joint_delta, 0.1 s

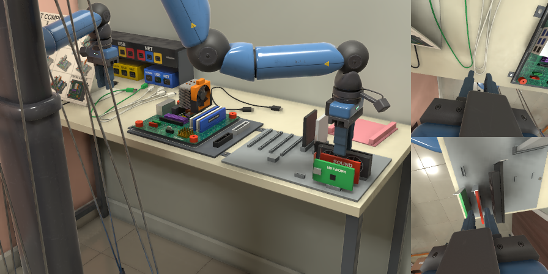R joints 57 16 77 0 -93 -147, 328 -594 925, 0 0 -100, 100 0 0, 24. L joints 2 -14 112 0 -98 -2, 349 224 935, 0 0 -100, 0 -100 0, 26. Torso joints 845. Base. Camera -798 -1001 1489, 74 53 -42, 58 -82 -3

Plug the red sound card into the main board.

R500502486498516501500 B500500500
